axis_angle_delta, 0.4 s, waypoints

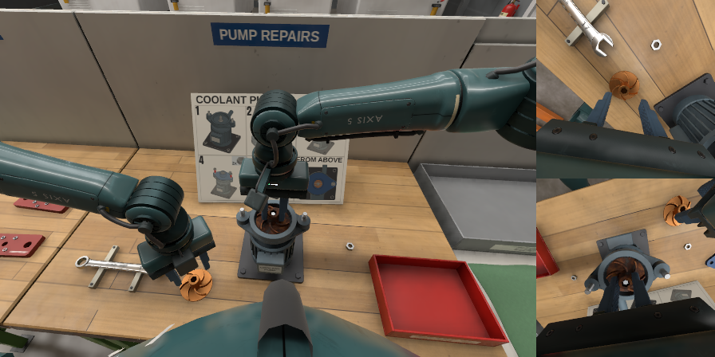R 390 8 159, -1 0 -100, 3 100 0, 22. L 303 167 74, -1 0 -100, 59 -81 0, 48. Base. Head 3 45. Camera 111 4 531, 71 4 -70, 5 -100 0

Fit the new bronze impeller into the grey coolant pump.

right position: 0.0 -0.1 -0.1; rotation: -0.96 -0.28 0.02 0.2; gripper: 0.0
left position: -0.1 0.0 0.0; gripper: 4.5
head: 0.0 -0.1
